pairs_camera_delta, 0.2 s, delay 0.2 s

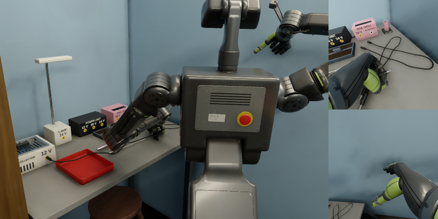R 420 -252 1125, -44 41 80, 79 -25 56, 96, tips 15 -12 123, 21 106 124, 4 106 125, -13 107 122, -28 104 102. L -28 127 1492, 25 74 63, 78 23 -59, 0, tips 18 -34 107, 19 -53 109, 7 -45 63, -10 -42 57, -22 -42 51. Base. Camera 624, 2 -94 -33

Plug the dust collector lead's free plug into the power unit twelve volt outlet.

R: position x=+0 y=+0 z=+0 | L: position x=+1 y=-17 z=-5 rotation rx=+0.0 ry=+0.0 rz=-0.1 grip=-1 thumb thumb_x=+1 thumb_y=-11 thumb_z=-7 index index_x=+3 index_y=+14 index_z=-10 middle middle_x=+0 middle_y=+0 middle_z=-1 ring ring_x=+0 ring_y=+0 ring_z=-1 little little_x=+0 little_y=+0 little_z=+0 | base forward=+0 left=+0 turn_left=+0.0
